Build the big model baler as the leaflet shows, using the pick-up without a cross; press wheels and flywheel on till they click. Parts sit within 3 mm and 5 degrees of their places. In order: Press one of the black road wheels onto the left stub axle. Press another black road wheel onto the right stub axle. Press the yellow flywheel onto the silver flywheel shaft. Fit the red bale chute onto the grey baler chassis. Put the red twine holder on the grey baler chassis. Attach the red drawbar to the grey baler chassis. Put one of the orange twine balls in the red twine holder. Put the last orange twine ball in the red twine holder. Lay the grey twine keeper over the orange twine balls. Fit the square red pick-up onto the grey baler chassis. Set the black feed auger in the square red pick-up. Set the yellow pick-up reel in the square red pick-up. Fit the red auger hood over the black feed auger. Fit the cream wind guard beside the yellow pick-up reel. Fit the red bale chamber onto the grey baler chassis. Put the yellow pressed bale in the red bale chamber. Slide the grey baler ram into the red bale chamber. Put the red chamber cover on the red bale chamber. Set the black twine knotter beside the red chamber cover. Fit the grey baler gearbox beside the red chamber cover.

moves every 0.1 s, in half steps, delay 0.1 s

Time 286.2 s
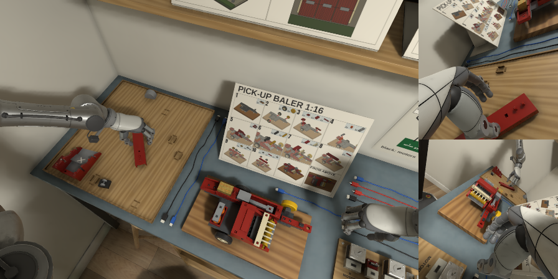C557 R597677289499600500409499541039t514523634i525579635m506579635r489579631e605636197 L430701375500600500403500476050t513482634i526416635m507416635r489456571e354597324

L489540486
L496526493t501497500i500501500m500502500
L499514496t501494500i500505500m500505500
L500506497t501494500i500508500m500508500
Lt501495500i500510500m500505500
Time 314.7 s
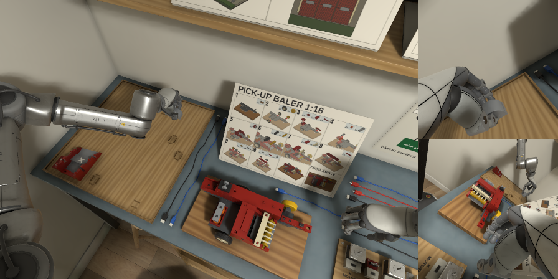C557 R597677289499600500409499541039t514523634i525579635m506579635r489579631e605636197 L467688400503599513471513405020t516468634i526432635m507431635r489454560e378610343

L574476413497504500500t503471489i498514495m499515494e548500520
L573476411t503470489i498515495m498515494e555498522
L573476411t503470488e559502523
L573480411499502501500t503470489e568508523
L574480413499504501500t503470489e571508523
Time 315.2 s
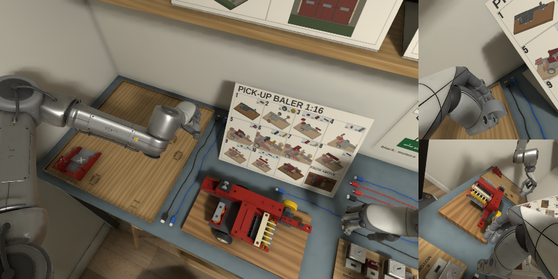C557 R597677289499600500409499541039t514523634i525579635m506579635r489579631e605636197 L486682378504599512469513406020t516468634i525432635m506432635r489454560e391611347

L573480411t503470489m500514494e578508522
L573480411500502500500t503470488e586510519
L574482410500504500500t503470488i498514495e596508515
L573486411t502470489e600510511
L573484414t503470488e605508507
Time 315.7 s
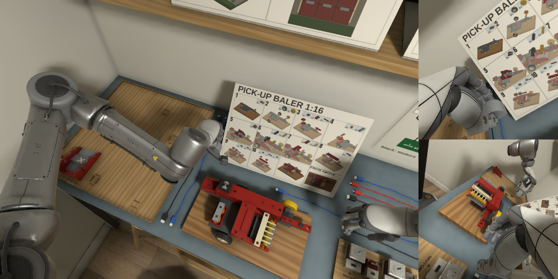C557 R598677289499600500409499541039t514523634i525579635m506579635r489579631e605635197 L505677355504599512466512407020t515468634i525432635m507432635r489454560e413613351

L573486411499502501500t503469488i499515495e606510502
L573484411500504500500t502469488e608506495
L573486411t502469488i498515495m499515494e609504491
L571484413499502499500t502469488i497514495e609500482
Re499494504 L570488411497504500500t502470488e609504474
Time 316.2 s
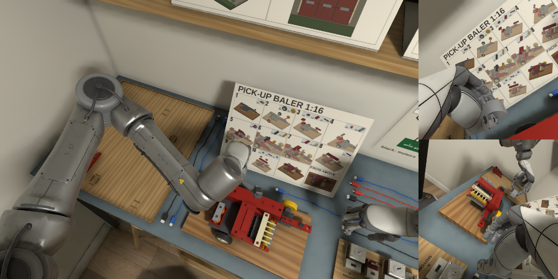C557 R598677289499600500409499541039t514523634i525579635m506579635r489579631e605635197 L524674333504599512465512407020t515468634i526432635m507432635r489454560e441614349

L569492413t502470488m499514493e603508471
L563496424t502470489e596496464
L551500438500502500500t502470488e579476467
L531506458t502469488e551478478
Re497506508 L513508476t502469488i498515495m498515494
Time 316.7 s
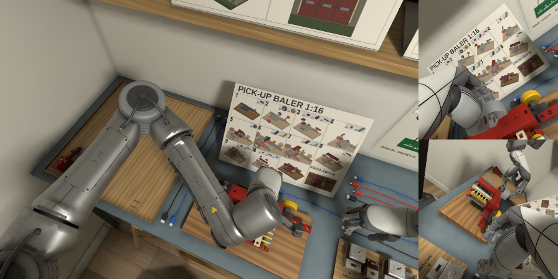C557 R598677289499600500409499541039t514523634i525579635m506579635r489579631e605634197 L540673313503599511463511408020t515468634i525432635m507432635r489454560e463611341

L503508492t502468487
Lt502468487
Lt502468487
Lt502469487
L496498499t502469488
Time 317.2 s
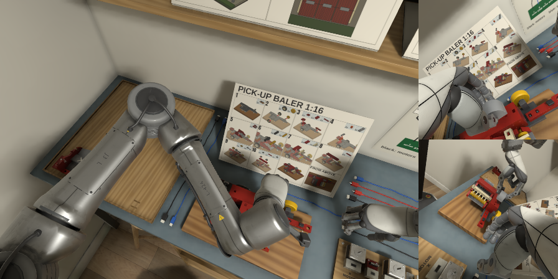C557 R598677289499600500409499541039t514523634i525579635m506579635r489579631e605636197 L542675311504599511463511408020t516468634i525432635m506432635r489454560e464612340

Lt502469488
L493500501t502469488
L491500503t502469488
Lt501470488
Lt501470488m500514494
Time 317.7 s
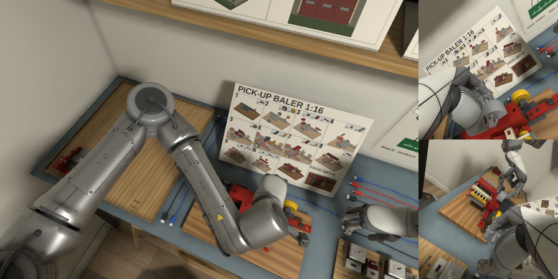C557 R598677289499600500409499541039t514523634i525579635m506579635r489579631e605636197 L541675312504599511463511408020t516468634i525432635m506432635r489454560e464612341

Lt501470488
Lt501470488
Lt501470488
L499500499500502500500t501470488
L500504497501504501500t501470489
L500508497500506503500t501470489
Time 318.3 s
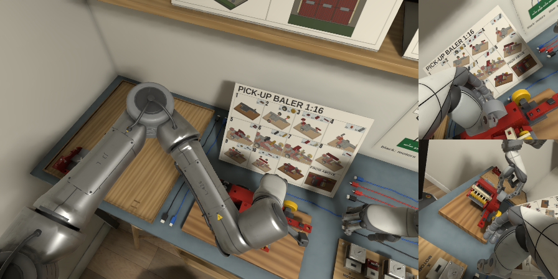C557 R598677289499600500409499541039t514523634i525579635m506579635r489579631e605636197 L541675312504599511462511408020t516468634i525432635m506432635r489454560e464612341

L500512497t500470488
L497516497t500470488
L496518499500502500500t500470489i498514495
L497514500t500470488i498515495
L497508500t500470488
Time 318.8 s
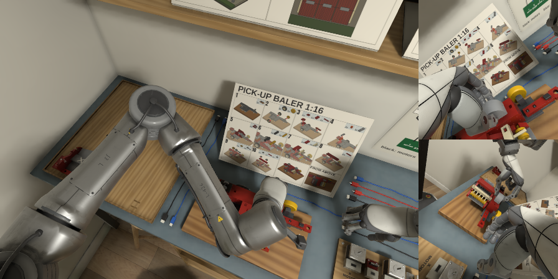C557 R598677289499600500409499541039t514523634i525579635m506579635r489579631e605636197 L541680311502599511459511410020t516468634i525432635m506432635r489454560e464615341

Lt500470488
Lt500469488
Lt500469488
Lt500469488
Lt499478493i499511497m500510496
Lt500493498i500503499m500503499
L497498500t500501500i500499500m500499500
hold
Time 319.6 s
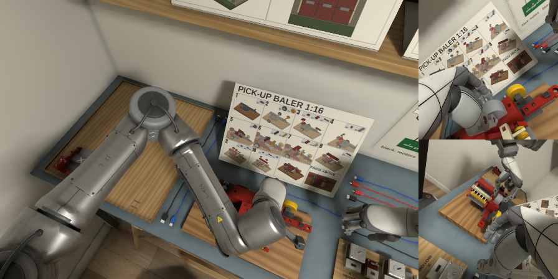C557 R598677289499600500409499541039t514523634i525579635m506579635r489579631e605636197 L541680311502599511459511410022t515469634i525431635m507431635r489454560e464615341

Li500499500
Lt500500499i500499500m500499500
Lt500503500i500497500m500497500
Lt499506500i500494500m500492500r500501504
Li500494500m500494500r500503506
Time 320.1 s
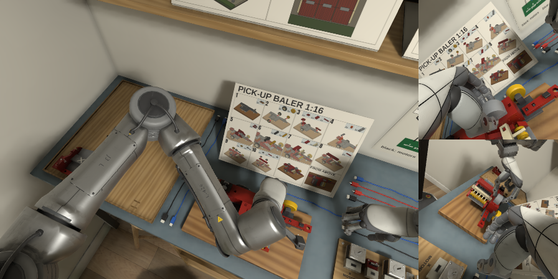C557 R598677289499600500409499541039t514523634i525579635m506579635r489579631e605636197 L541680311502599511459511410030t515473634i525427636m506426635r489454561e464615341

Lr500503507
Lt500501500r500501506
Lr500500505
L496496499
L496488499r500500502
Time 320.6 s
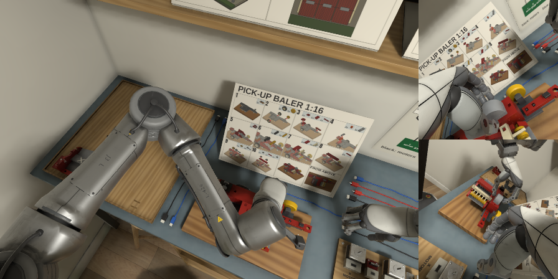C557 R598677289499600500409499541039t514523634i525579635m506579635r489579631e605636197 L541680311502599511459511410037t514476634i525423636m506423636r489457570e464615341

L496478499
L491462503e491474503
L482448507497500500500t500502500i500498500m500497500e479462510
L466438514494500500500t499505500i500494500m500494500e457458517
L452434522493500501500t499508500i500491500m500491500
